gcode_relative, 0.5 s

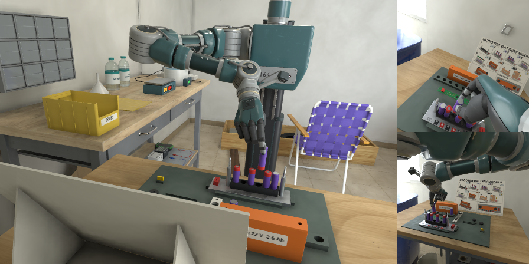R 430 12 969, 11 32 -94, 99 -1 12, 6, tips 15 31 124, 16 58 126, 7 45 63, -10 42 56, -22 42 51. Base. Camera 1101 28 1250, -90 -26 -35, -29 96 4

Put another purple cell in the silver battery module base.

G91 G1 X-6.3 Y-0.9 Z-45.1 A-1.0 B-7.3 C0.1 S0.0
